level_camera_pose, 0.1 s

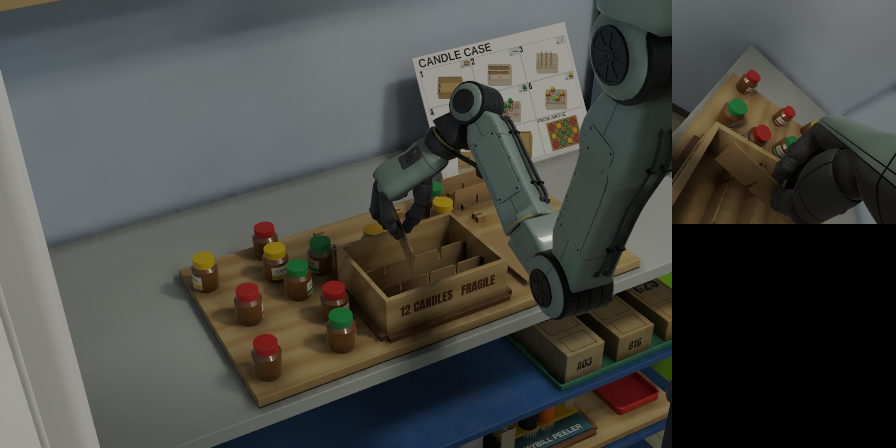R 76 869 1348, -3 98 19, -98 0 -19, 0, tips 19 48 148, 30 65 150, 7 65 149, -13 51 68. Base. Camera 1860, -2 54 84, 100 5 0
R519717587497598519402500481000t500500500i500500500m500500500r500500500 B500500500

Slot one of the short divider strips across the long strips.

R516720583495598517404500473000t502515494i498492497m500492496
